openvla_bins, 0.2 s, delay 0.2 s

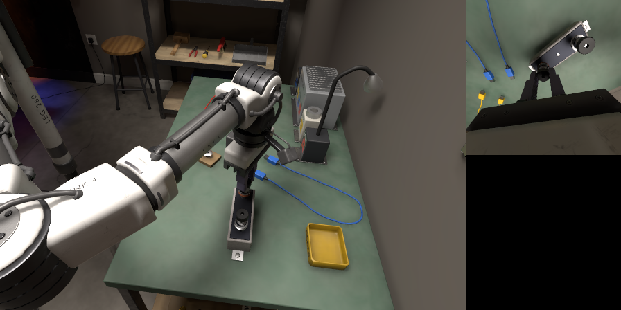R 28 54 597, -4 72 69, -53 57 -63, 23. Base. Camera 1408, 4 -72 -69

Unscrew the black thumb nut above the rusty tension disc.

128 128 128 132 71 73 31 128 128 128
